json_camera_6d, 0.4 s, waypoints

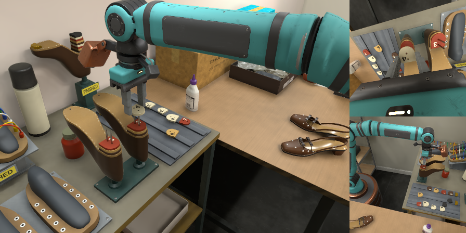R -105 -28 731, -3 82 57, -61 44 -66, 40. Base. Camera 622, 3 -82 -57
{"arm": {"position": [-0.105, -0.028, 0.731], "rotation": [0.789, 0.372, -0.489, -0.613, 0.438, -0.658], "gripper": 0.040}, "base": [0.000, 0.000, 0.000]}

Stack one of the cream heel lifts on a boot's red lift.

{"arm": {"position": [-0.106, -0.016, 0.738], "rotation": [0.776, 0.381, -0.502, -0.629, 0.425, -0.651], "gripper": 0.031}, "base": [0.000, 0.000, 0.000]}
